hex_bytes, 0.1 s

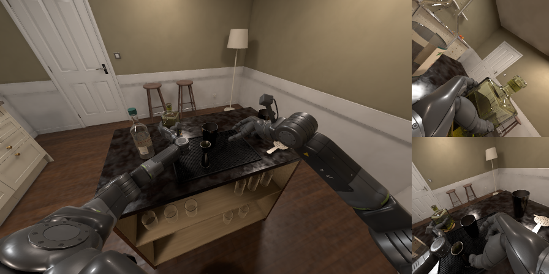R 108 306 433, -72 64 25, 33 0 94, 40, tips 15 9 124, 15 85 125, 6 44 74, -10 40 66, -21 39 59. L -211 430 705, 2 4 100, 100 2 -2, 82, tips 15 0 124, 20 -99 125, 3 -95 126, -14 -95 122, -29 -97 106. Camera 538, 0 60 80, 100 0 0

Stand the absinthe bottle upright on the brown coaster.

80080080080080080094C80080080080080080080080080080080080080080080080080080080080080047E7E08EE80D7FA7B37F37FA7C08008007E08007FD7E47F5
